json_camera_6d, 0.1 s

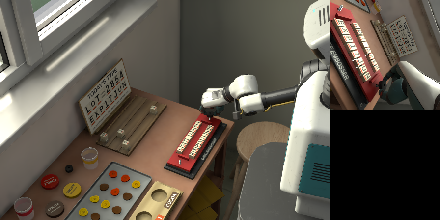R 168 12 1802, 1 47 88, -99 -12 7, 11, tips 13 29 124, 15 66 125, 6 45 63, -10 43 56, -22 42 51. Base. Camera 1275, -1 -74 -67
{"arm": {"position": [0.168, 0.012, 1.802], "rotation": [-0.138, 0.877, -0.461, -0.990, -0.119, 0.069], "gripper": 0.011, "thumb": [0.013, 0.029, 0.124], "index": [0.015, 0.066, 0.125], "middle": [0.006, 0.045, 0.063], "ring": [-0.010, 0.043, 0.056], "little": [-0.022, 0.042, 0.051]}, "base": [0.000, 0.000, 0.000]}

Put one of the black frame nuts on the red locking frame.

{"arm": {"position": [0.168, 0.013, 1.803], "rotation": [-0.138, 0.877, -0.460, -0.990, -0.120, 0.069], "gripper": 0.000, "thumb": [0.014, 0.036, 0.122], "index": [0.016, 0.058, 0.123], "middle": [0.006, 0.045, 0.063], "ring": [-0.010, 0.043, 0.055], "little": [-0.022, 0.042, 0.052]}, "base": [0.000, 0.000, 0.000]}
